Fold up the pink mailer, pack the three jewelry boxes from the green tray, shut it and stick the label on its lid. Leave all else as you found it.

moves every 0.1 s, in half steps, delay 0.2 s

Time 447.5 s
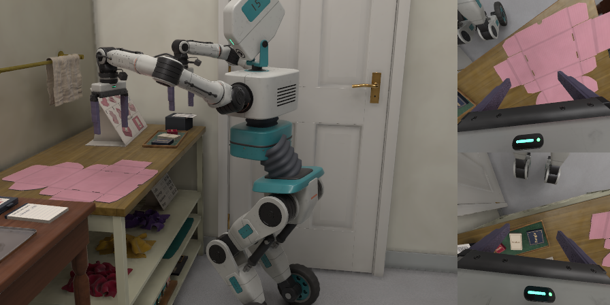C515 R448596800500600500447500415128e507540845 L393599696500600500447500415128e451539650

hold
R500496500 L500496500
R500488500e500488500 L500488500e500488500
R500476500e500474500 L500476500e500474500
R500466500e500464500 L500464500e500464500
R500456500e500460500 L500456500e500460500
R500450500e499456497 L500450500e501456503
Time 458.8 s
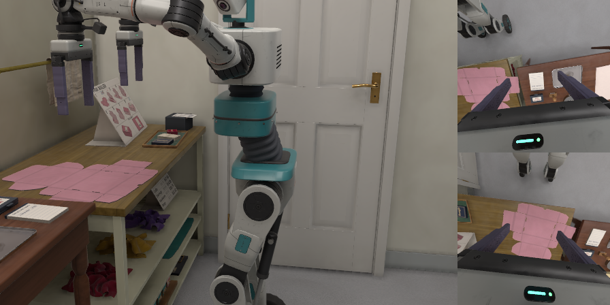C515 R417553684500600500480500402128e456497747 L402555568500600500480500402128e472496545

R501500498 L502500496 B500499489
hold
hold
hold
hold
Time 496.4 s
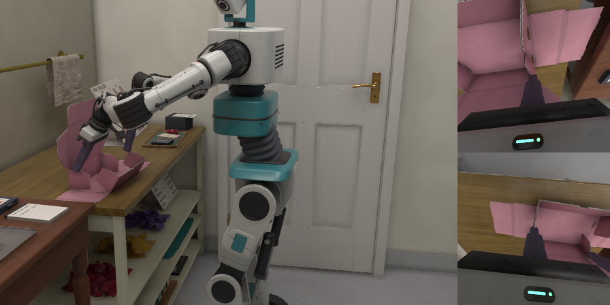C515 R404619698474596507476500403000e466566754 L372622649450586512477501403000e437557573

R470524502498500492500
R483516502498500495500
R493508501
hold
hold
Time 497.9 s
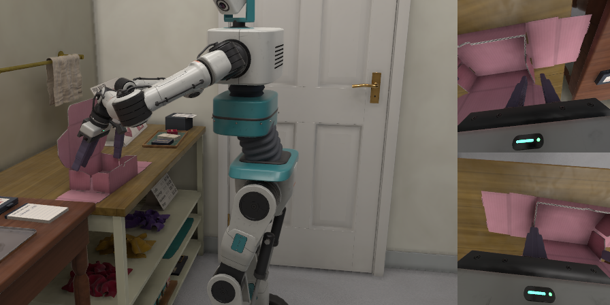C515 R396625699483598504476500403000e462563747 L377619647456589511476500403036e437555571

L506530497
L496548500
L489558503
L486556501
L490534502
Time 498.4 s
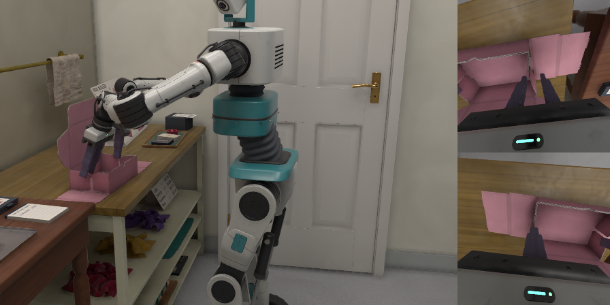C515 R396625699483598504476500403000e463563747 L382627646464593509476500403036e438556571

hold
L499500502500500500500
L500500500500500500464
hold
hold
hold
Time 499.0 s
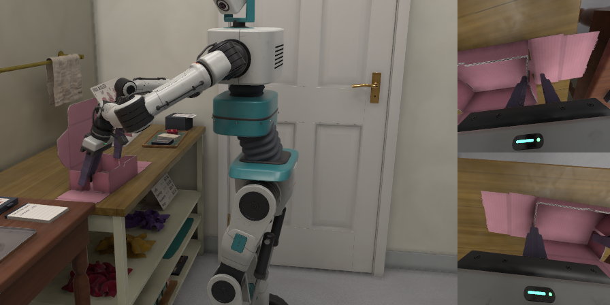C515 R396625699483598504476500403000e463563747 L380633646464593509476500403036e438559573

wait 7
L501500503
hold
hold
R505478503500500500500
R510450512501500503500
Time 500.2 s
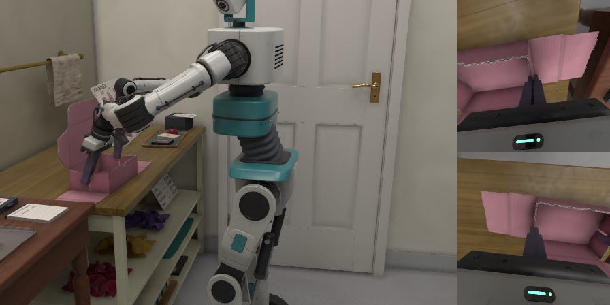C515 R396625699483598504476500403000e462563747 L380632646463593509477500403002e438559573

R514454542502500510500
R524482574503500515500
R526502591506500519500
R525510593506500519500e559508588
R528522588505500516500e563506581
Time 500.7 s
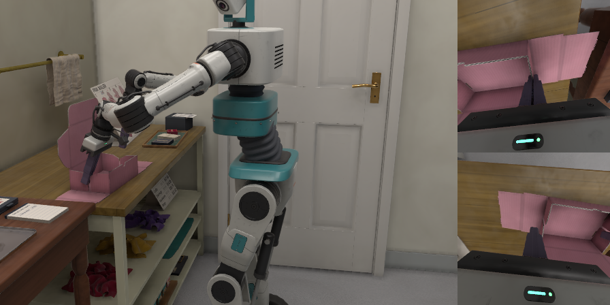C515 R400618711474596506476500403000e467563758 L380633646464593509476500403002e438559573

R525534584504500514500
R525548577502500508500
R522558569502500505500
R519556558502500505500
R516544547
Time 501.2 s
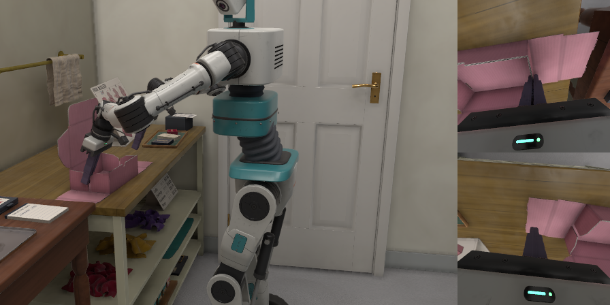C515 R407627734461592510476500403000e485566779 L380633646464593509476500403002e438560573

R510526528501500503500
hold
hold
hold
hold
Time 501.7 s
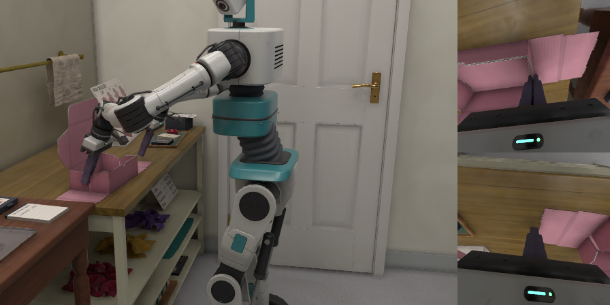C515 R410635742459590510476500403000e494568784 L380633646463593509476500403002e438560573

hold
R499512502
R500524504501500498500
R501528503
R499524497
R498512483
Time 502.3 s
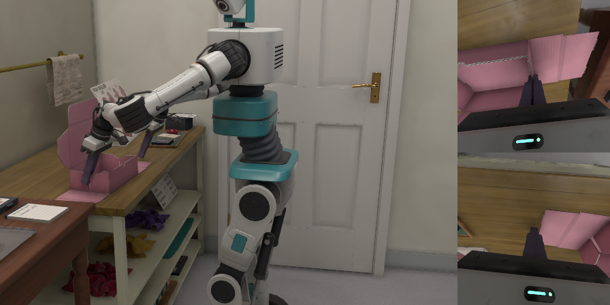C515 R410637742459591511476500403000e494569784 L380633646463593509476500403002e438560573

R494504469
R493502467
R496498478497498501500
R496492482492498502500
R497486485485500503500e509490514
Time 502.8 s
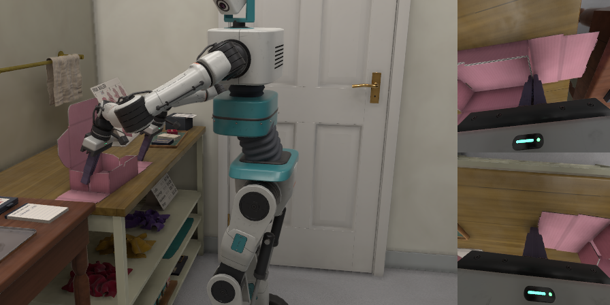C515 R409639740460591512475502403000e492571781 L380632646463593509477500403002e438559573

R496480482474500506500
R493476478466498509500
R495472472460498511500
R493468467462500511500
R490466459470500509500
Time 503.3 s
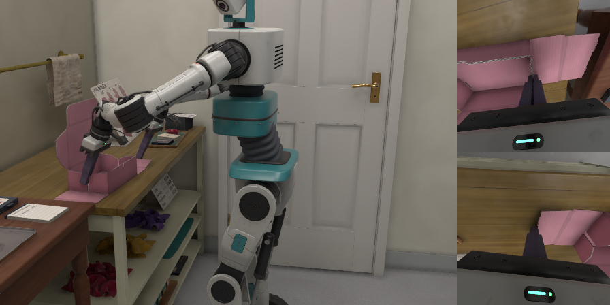C515 R409636738457590497476486404000e497569785 L379632645463593508478500402002e438559573

R487464452478498507500
R486454445
R488444450493498501540
R491444461495500502540
R493458471495500502540
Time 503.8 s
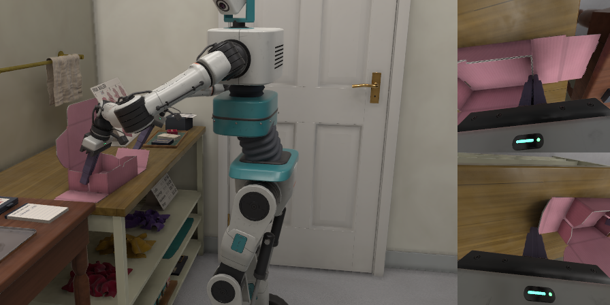C515 R406626729451585479477464410000e500568788 L380632645463593508478500402002e438560573

R493472476490498502540
R493486478487498502540
R494500474486500504540e503504499
R493506467486500504540
R490508456489500503537
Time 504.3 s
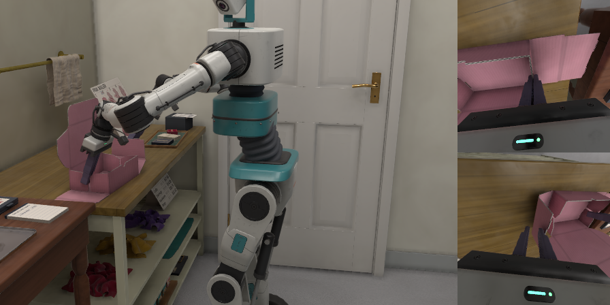C515 R404616721450582472478457412034e497567787 L380633646463593509476500403002e438560573

R488508446490500502500
R488512446493500501500
R490516451
R490520456
R490522463500500500500
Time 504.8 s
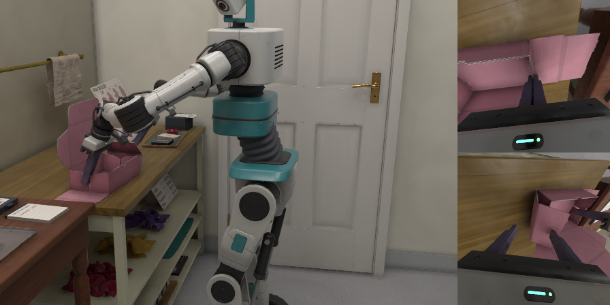C515 R401618709448577464479448417089e494571782 L380633646463593509476500403002e438560573

R495516479
hold
hold
R500502500500500500460
R500502500500500500460
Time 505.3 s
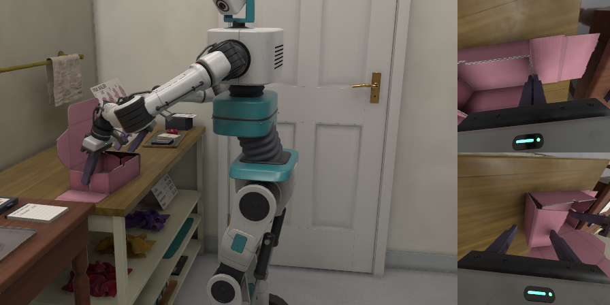C515 R400621701448577464479447418089e491575776 L380633646463593509476500403002e438560573

R500502500500500500460
R500502500503500499460
R499502502503500499481
hold
hold
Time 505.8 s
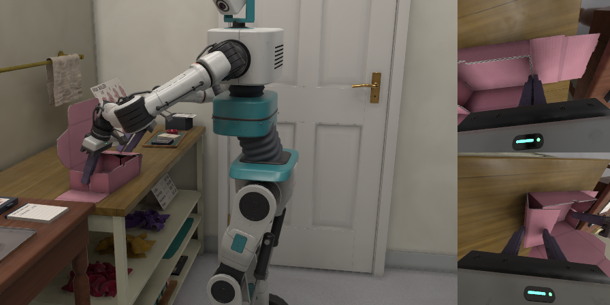C515 R400622701448577464479447418042e491575776 L380633646464593509476500403002e438560573

R500498500
hold
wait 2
R493500478505500498500
R489500460513500498500
R493504467522498493500
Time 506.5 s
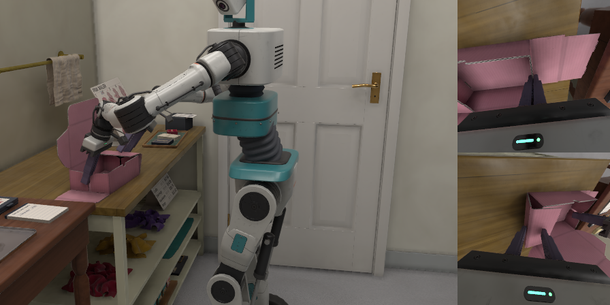C515 R400622701448577464479447418041e490575776 L380633646464593509476500403002e438560573

R497508480529498493500
R499512488533500493500
R499516488534500491500e449482450 L504500509
R500524491532498490500e451482447
R500534491532498490500e459488444
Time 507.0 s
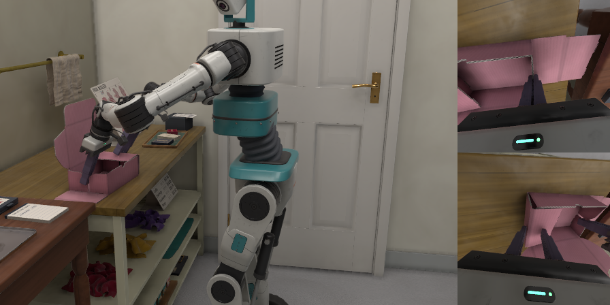C515 R398622696452586482477468408040e478573765 L380633645463593508478500403002e438559573

R502540496530500491500
R504540502524500493500
R507540517514498494500
R509534530506498497460
R506522526501500498500
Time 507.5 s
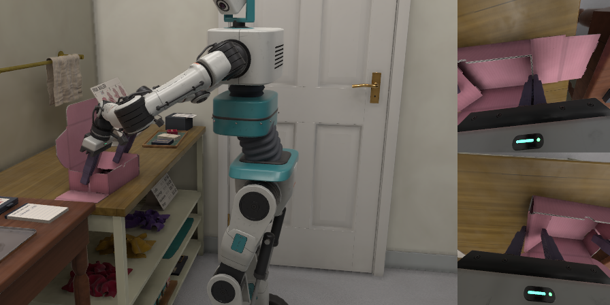C515 R398628695458590508475498403040e468570752 L380632646463593509477500403002e438559573

hold
hold
hold
hold
hold
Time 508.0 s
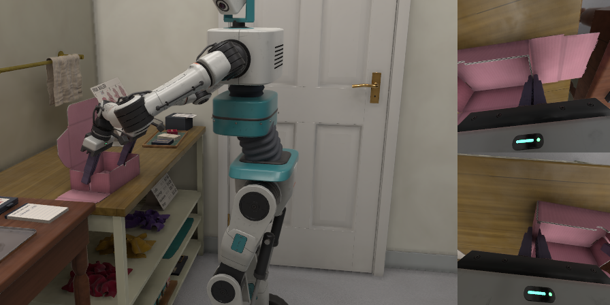C515 R399633700460591511475500403008e470571754 L381632647464593510476500403002e438559573

R501498498
hold
hold
L497502496500498500528
hold
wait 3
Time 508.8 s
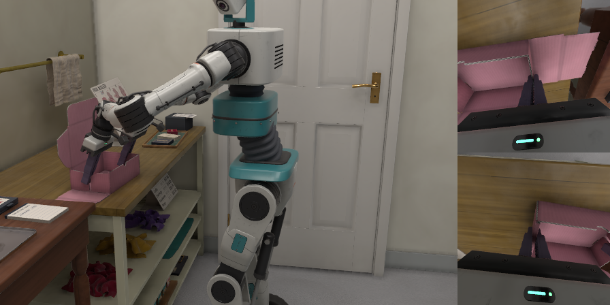C515 R399633700460591511475501403008e470571753 L380632646464593510476501403015e438559573

hold
L500480500
L500446500e489472494
L502424508501500498470
L511422526506500494500
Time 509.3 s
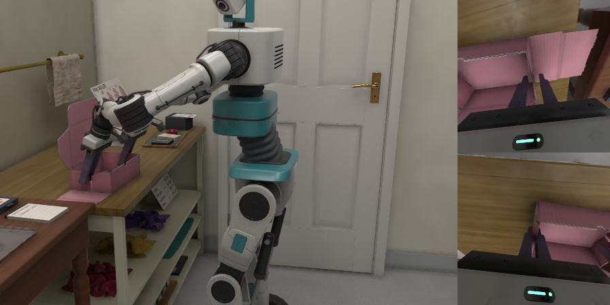C515 R399633700460591510476501403008e470571754 L380629646464593509476501403030e438559573

L520436552512500490500
L528458574518502487500
L529478590522502485500
L521490597524502485500
L510498600524502485500
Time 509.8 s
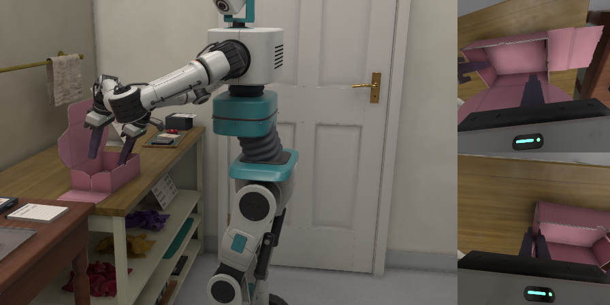C515 R399632699460591510476501403008e470571754 L385613659471594520476513404000e434554576

L501502600523502487500e484514555
L498504601523502487500e485514558
L496504600522502489500e489516558
L499514590518502492500
L506530578512502495500
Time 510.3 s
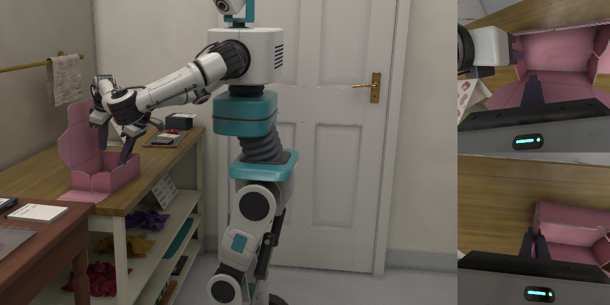C515 R399633699460591511476501403008e470571754 L387613687485590540478536409000e429558590

L508542552506500497500
L506542523
L503532504
hold
hold
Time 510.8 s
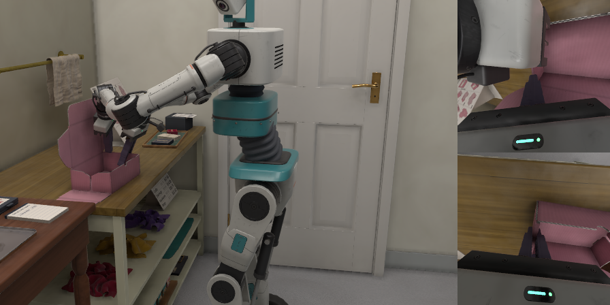C515 R399633700460591510476500403008e470571754 L388620702489587547479545413000e429563603

hold
R499496497500500500508 L500528496
L503538495
L504546493
L504556493
R499502497 L505560491
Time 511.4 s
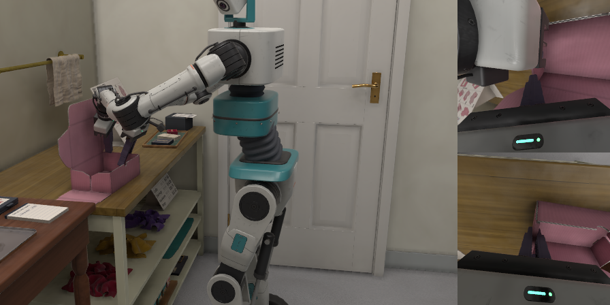C515 R399633700459591511475500403008e470571754 L388620702488586549479546414000e430564602

R499508497 L505564491
R499516497
R499524497
R499530497
R499536497
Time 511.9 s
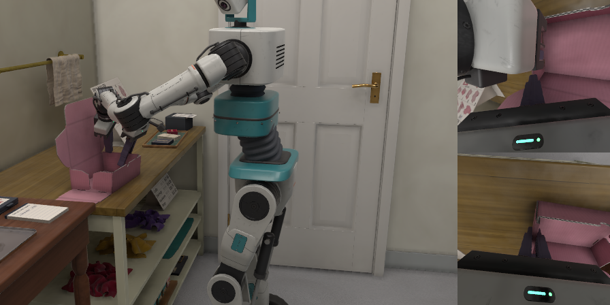C515 R399633700459591511475500403009e470571754 L388620702487585551479548415000e430565602

R501538498
R501538498499498497508
hold
hold
L506558494
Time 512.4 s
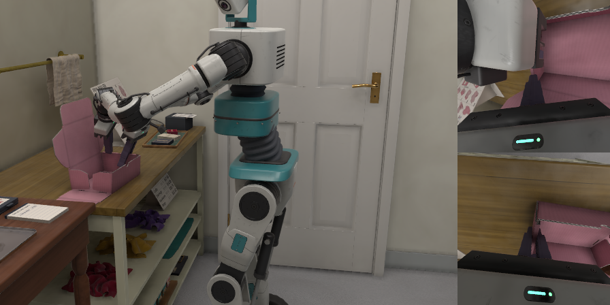C515 R399634700458590511475500403009e471572754 L388621702487585550478547415000e431565602

hold
hold
hold
R502532496 L506562494
R502536496 L506564494
R502540496
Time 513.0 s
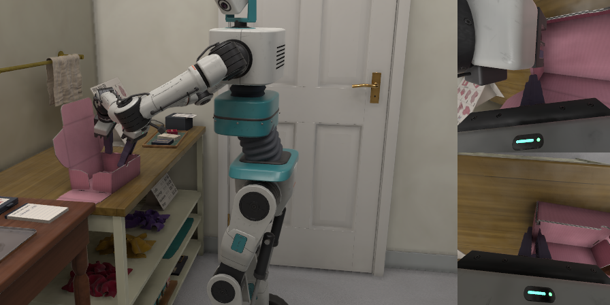C515 R399634700458590511476500403009e471572754 L388621702487585550478547414000e431565602

R502542496
hold
hold
hold
hold
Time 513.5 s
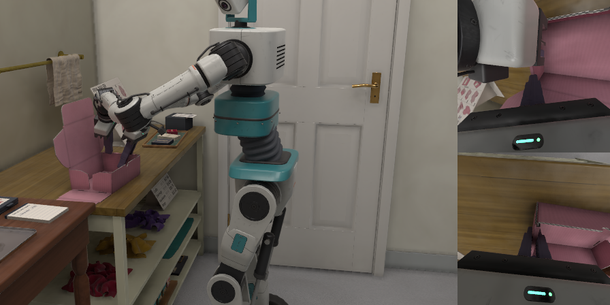C515 R399635700458590510475500403009e471573754 L388621702487585551478547415000e431565602

R501518498499500497490 L507532495490502497500
R500502500501500498500 L511500492
R499500502 L511470479488500501500
L506442463490500506500e487464473
R502500501500502500500 L498452436487498511500
R501500503 L496482414484498512500
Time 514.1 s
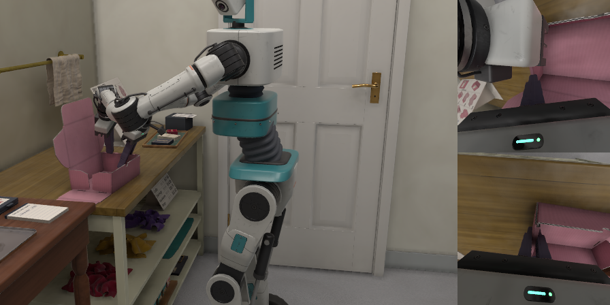C515 R399635700458590510476500403009e471573754 L389619700488588546478543413000e430564601

R505502521e505492521 L495494404482498513500
R510500541 L496496402482496513500
R514502550 L495502404481496515500
R516502551 L495510404479498514500
R514502555 L494516406479498514500
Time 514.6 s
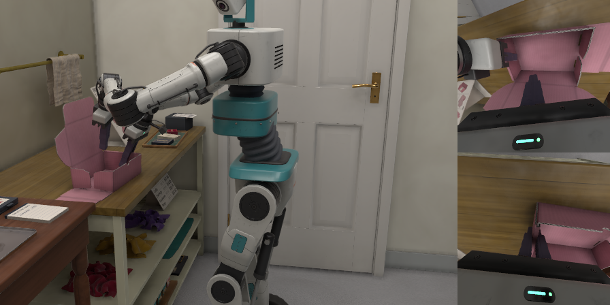C515 R400635705458590511475500403008e472572758 L388611677476591533476528407000e431557585

R513502557 L494524410479500514500e520486454
R515502558 L494536413480500512500
R515500558 L493548419484498509500
R515500553 L495562429490498506500
R512502550 L493572442495500504500
